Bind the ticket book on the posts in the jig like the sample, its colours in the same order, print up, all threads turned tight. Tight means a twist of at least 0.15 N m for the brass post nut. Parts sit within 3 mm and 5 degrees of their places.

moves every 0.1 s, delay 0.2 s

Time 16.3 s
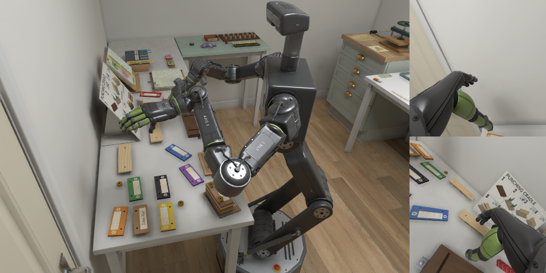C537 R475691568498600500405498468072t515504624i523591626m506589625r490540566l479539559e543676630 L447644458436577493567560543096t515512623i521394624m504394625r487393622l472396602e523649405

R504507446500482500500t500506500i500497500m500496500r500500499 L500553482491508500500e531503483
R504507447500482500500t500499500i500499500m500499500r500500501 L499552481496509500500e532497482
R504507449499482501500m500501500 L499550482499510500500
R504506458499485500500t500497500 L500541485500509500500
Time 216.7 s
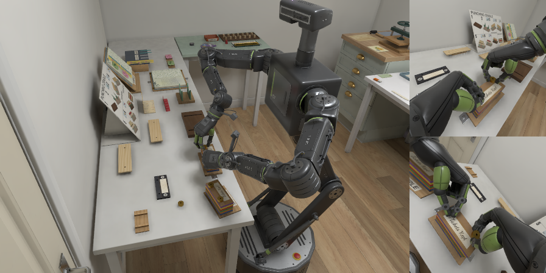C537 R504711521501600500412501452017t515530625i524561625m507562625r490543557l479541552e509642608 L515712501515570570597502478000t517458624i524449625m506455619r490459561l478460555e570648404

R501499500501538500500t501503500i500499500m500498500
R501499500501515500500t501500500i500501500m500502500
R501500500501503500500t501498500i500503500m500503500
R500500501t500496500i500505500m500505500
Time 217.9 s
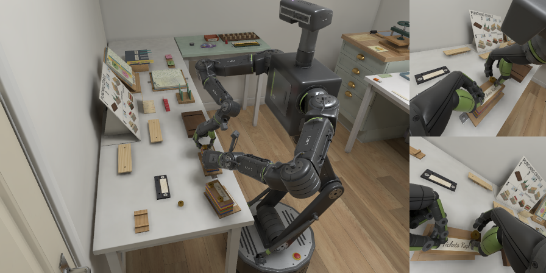C537 R504710521500600500401500511028t515525624i524568625m507568625r490541562l479538556e506649589 L515711501515570570597502478000t517458624i524449625m506454620r490459561l478460555e570648404

R501499500500448500500r500500502l500500501
R502499500500448500500r500500502
R502499500500448499500l500501501e509475531
R501499500500454499500r500499502
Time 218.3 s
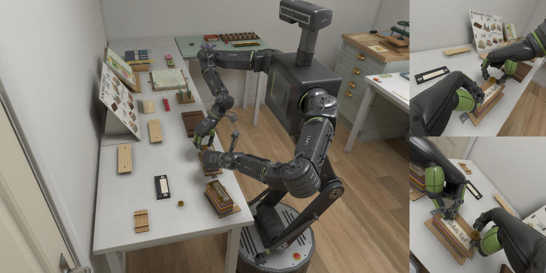C537 R504711521500600501417500444028t515525624i524568625m507568625r490541564l479538558e508642605 L515712501515570570597502478000t517458624i524449625m506455619r490459561l478460555e570648404

R500499500499463500500
R502500500499467499500l500500501e499463489
R501500500499471499500
R500499499500477500500e498473482
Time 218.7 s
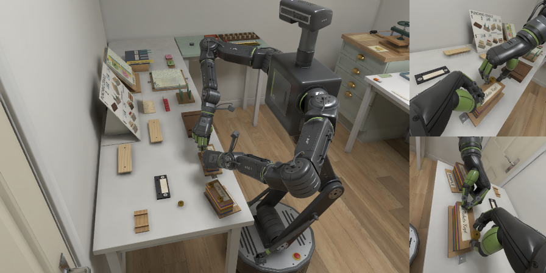C537 R504711521500600501467501406028t515525624i524568625m507568625r491540566l479539559e511632613 L515712501515570570597501478000t517458624i524449625m506455619r490459561l478460555e570648404

R499499499500482501500e499500495
R500499499500482500500
R501499501500481500500e500531512
R501499500499482500500
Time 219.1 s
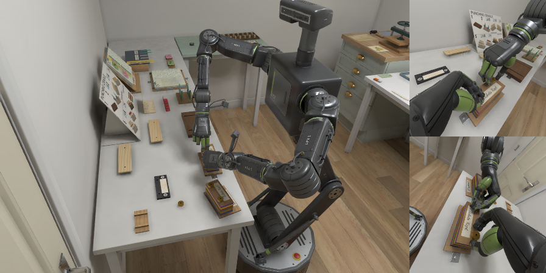C537 R504710521500600501502501400028t515525624i524568625m507568625r491540566l479539560e510623608 L515711501515570570597502478000t517458624i524449625m506454620r490459561l478460555e570648404

R501500501499489500500
R501499500500496500500e500508501
hold
hold
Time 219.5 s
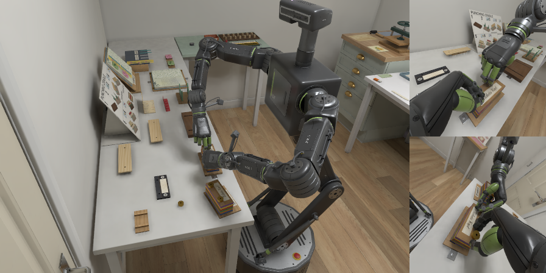C537 R504710521500600500519500402028t515525624i524568625m507568625r491540566l479539560e511631611 L515712501515570570597501478000t517458624i524449625m506455619r490459561l478460555e570648404

R500499499
R499499499
hold
hold
hold
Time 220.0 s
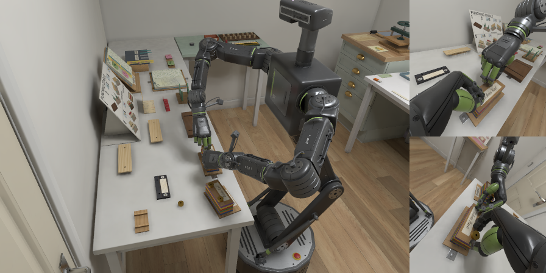C537 R504710521500600500519500402028t515525624i524568625m507568625r491540566l479539560e510632611 L515712501515570570597501478000t517458624i524449625m506455619r490459561l478460555e570648404

R500499499
R499499499
hold
hold
hold
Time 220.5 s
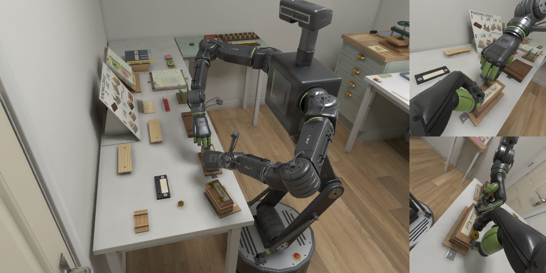C537 R503710521500600500519500402028t515525624i524568625m507568625r491540566l479539560e510632611 L515712501515570570597501478000t517458624i524449625m506455619r490459561l478460555e570648404

hold
Rt500504500i500495500m500495500
hold
Rt500504500i500495500m500495500
Rt500499500i500495500m500495500
Ri500495500m500495500
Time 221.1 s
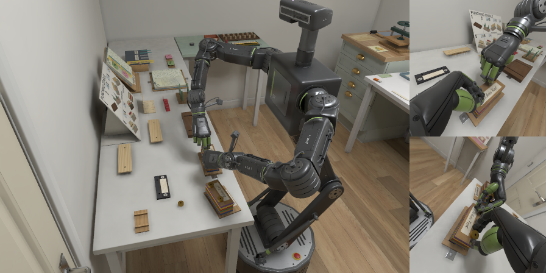C537 R503710521500600500519500402022t515528624i524564625m507564625r491540566l479539560e510632611 L515712501515570570597501478000t517458624i524449625m506455619r490459561l478460555e570648404

Ri500494500m500494500
Rt500504499i499498499m499498499
R500500500500502500500t501510498i499496498m499497498r499501498l500500498
R500500500500510500500t501516496i498494497m499494496r500500497l501500497
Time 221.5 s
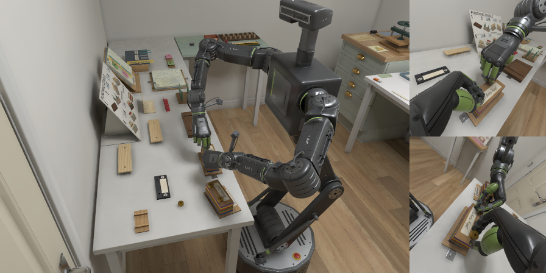C537 R503710520500600500519500402019t515526624i524559626m507559626r491540566l479539560e510632611 L515712501515570570597501478000t517458624i524449625m506454620r490459561l478460555e570648404

R500499500500517500500t501513497m500495497r500500497e500475494
R501499500500521500500t500509498i499494498m500497498r500500497l501501497e500470490
R501499499500521500500r500500497e501484497
R501499499500522500500t503509498m500495498r500500497l500500498
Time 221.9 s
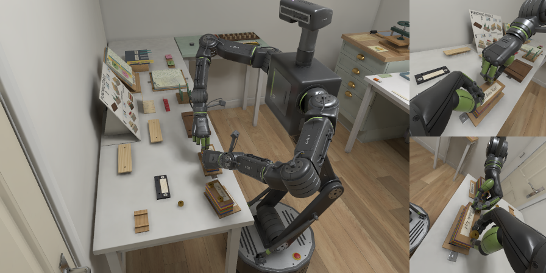C537 R503710521500600500498500400016t514529624i524560625m506559625r490540563l479539556e510624609 L515712501515570570597501478000t517458624i524449625m506455619r490459561l478460555e570647404

R500499499500523500500i499496499r500500497l500500498
R500499499500525500500t505510498l500500498
R499499500500530500500t506512497i499496499m500494498r500501497l500501498
R499499500500535500500t506514496i499494498m499493497l500501498
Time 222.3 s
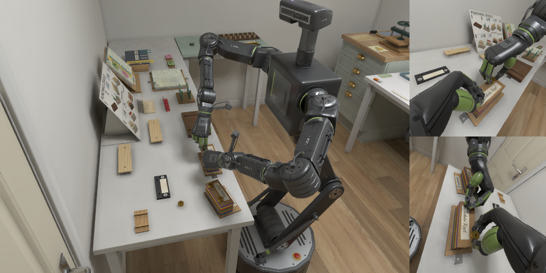C537 R504710521500600501465501406016t512529624i524559625m506560625r490540559l479540554e511629612 L515712501515570570597501478000t517458624i524449625m506455619r490459561l478460555e570648404

R500499499500538501500t506515496i498493497e496524490
R501498498500538501500t507514496i498492497r499501499l500501499
R500498498500538501500m500495498l500501499e492516473
R500499499500538500500r500501499
